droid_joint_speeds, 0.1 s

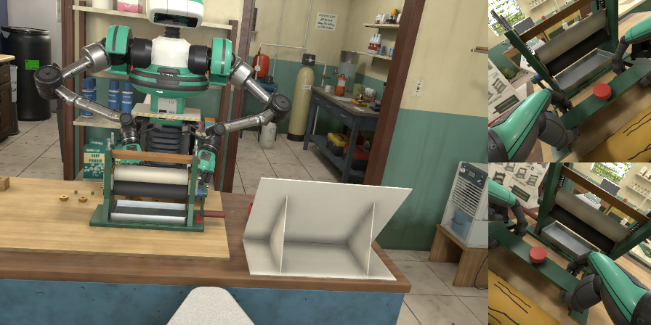R joints 57 47 -92 115 18 -55 85, 416 -50 72, 1 20 -98, 99 14 4, 30, tips 15 25 124, 23 71 125, 6 69 124, -10 40 59, -21 39 54. L joints 32 56 -65 118 24 -50 65, 417 122 71, 0 -21 -98, -99 14 -3, 30, tips 15 -25 124, 24 -71 125, 6 -69 125, -10 -40 59, -21 -39 54. Torso joints 427. Base. Camera 1789 88 630, -94 14 -31, 11 99 12

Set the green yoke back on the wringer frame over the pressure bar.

[0.28, 0.12, 0.14, 0.30, 0.42, -0.24, -0.16, 0.84, 0.000, 0.010, -0.004, 0.000, 0.000, 0.000, 0.000, 0.000, 0.000, 0.000, 0.000, 0.000, -0.004, 0.011, -0.013, 0.36, 0.18, -0.01, 0.31, 0.38, -0.26, -0.01, 0.84, 0.000, 0.000, 0.000, 0.000, 0.000, 0.000, 0.000, 0.000, 0.000, 0.001, -0.008, -0.012, -0.005, -0.010, -0.014, 0.007, 0.000, 0.000, 0.00]
